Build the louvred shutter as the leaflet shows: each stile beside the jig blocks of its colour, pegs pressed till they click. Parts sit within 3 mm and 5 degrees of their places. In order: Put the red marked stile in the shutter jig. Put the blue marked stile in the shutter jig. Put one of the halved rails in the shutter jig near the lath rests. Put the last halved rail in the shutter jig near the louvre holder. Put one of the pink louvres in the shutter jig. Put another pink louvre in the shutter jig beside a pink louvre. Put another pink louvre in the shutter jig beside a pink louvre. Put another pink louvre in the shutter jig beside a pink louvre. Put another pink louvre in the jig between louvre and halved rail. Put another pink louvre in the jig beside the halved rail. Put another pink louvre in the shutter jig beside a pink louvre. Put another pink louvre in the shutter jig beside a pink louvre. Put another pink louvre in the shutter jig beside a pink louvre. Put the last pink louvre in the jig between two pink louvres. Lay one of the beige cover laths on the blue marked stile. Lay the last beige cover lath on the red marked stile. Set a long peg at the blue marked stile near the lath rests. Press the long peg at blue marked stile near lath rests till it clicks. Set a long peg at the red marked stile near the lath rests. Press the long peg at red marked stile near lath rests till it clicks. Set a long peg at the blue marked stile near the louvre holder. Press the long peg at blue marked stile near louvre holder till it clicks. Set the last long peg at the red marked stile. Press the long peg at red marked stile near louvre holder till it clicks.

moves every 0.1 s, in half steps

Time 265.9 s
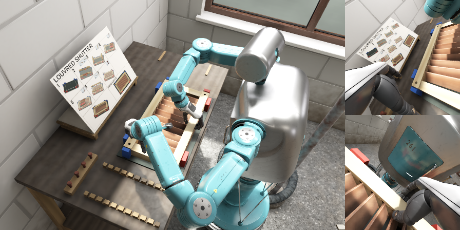C549 R537746445498600499593501463032t515524624i521571625m505572625e546693513 L477716400500600500562500421069t515510624i516395624m506457579e527690322

Lm500499496
Rt501516496i499490498m500495499 L493504501500496500500t500491501i500505501
Rt501500500i500499500m500499500 L482510500500490500500t500485501i500510501
Rt500499500i500501500m500501500 L459522503500478500500t500485501i500513501
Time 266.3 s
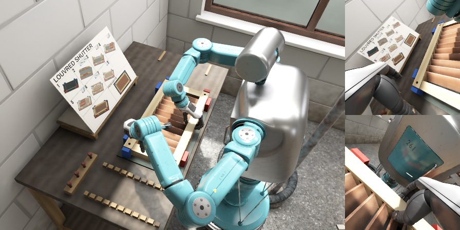C549 R537746445498600499593501463033t515523624i521571625m505572625e546693513 L475717400500600500564500423060t515504624i515401626m506456574e526691322

R500500500t500499500i500502500m500502500 L432536503500462500500t500488500
R500498500t500499500i500502500m500503500 L409548506500448500500t500488500i500509499
Rt500498500i500502500m500503500 L395554506500440500500t500486500i500511500
Rt500492500i500506500m500506500 L391556506500438500500t500487500i500512500
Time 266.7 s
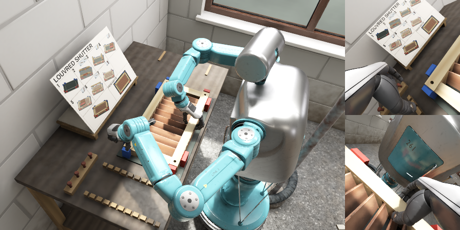C549 R537746445498600500593501463038t515521624i521574625m505574625e546693513 L461725401501600500583499444041t515491624i515413625m506456574e519694330

Rt500493500m500504500 L388558507499436502500t500489500i500512500
R500496500t500496500i500503500m500502500 L391556506499438502500t500491500i500512500e451520572
R500486500 L398552505501442503500t500499500i500505500e453516575
R504466506500506500500 L419540504501454503500t500498499i500505499m500500499
